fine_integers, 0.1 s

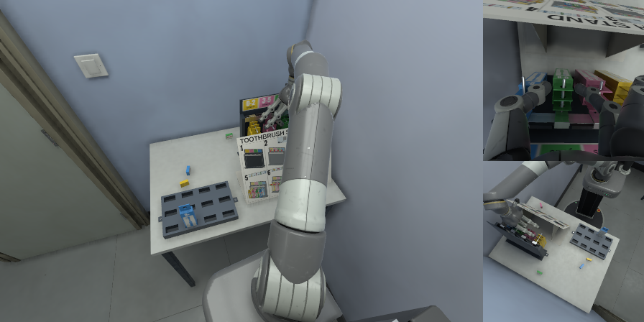R 630 -372 220, -11 5 -99, 9 100 4, 44, tips 0 -35 176, 30 124 158, 0 32 178, -30 125 157. Base. Head -23 49. Camera 12 126 819, 60 -26 -75, -39 -92 0
62999,-37229,22036,-1305,-30294,-716,4403,0,-3518,17624,3034,12405,15763,0,3214,17823,-3034,12463,15701,0,0,0,-4042,8536

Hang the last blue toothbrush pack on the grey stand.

62602,-37175,23419,-1306,-30294,-716,4478,0,-3558,17615,3034,12456,15710,0,3228,17816,-3034,12444,15766,-2,4,0,-4023,8544
